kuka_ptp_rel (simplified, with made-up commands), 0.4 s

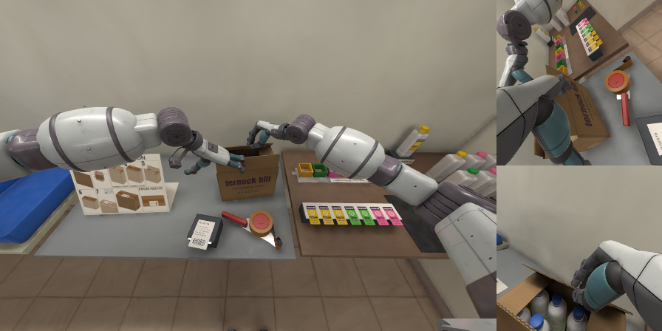R joints 66 42 -63 102 58 -40 43, 742 -19 1047, 4 51 -86, 92 31 23, 2, tips 22 47 152, 34 69 155, 10 71 156. L joints 91 56 -89 122 77 -57 -15, 563 128 1047, 17 19 -97, -21 97 15, 119, tips 21 44 130, 30 -159 130, 6 -160 132. Torso joints 552. Base. Head 0 46. Camera 132 0 1533, 70 0 -72, 0 -100 0

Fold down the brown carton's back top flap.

R: GRIP(0.2)
L: PTP_REL {A1 -0.22, A2 0.24, A3 0.30, A4 -0.88, A5 -0.71, A6 1.20, A7 -2.81}
